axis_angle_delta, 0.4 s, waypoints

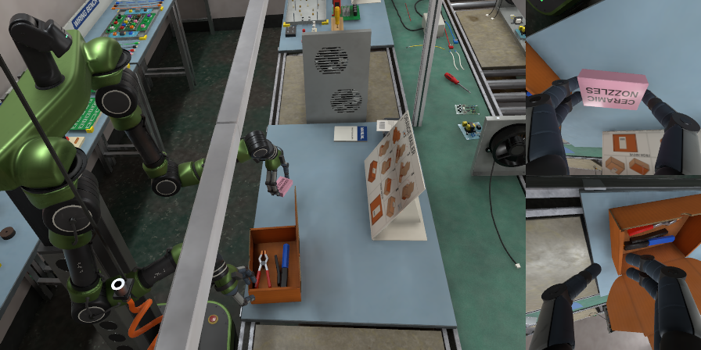R 422 -159 141, 47 23 -85, -6 97 23, 35, tips 0 -26 146, 12 25 147, -12 26 147. L 526 310 114, 15 -18 -97, 47 88 -9, 80, tips 0 47 145, 12 -50 146, -12 -50 146. Base. Camera 595 -920 1342, -8 72 -69, 99 0 -11

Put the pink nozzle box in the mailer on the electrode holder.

right gripper: 3.5; thumb: 0.0 0.0 0.0; index: 0.0 0.0 0.0; middle: 0.0 0.0 0.0
left position: -2.7 -16.2 1.0; rotation: -0.02 -0.04 -1.00 32.6; gripper: 6.5; thumb: 0.0 -0.7 0.0; index: 0.0 0.7 0.0; middle: 0.0 0.6 0.0
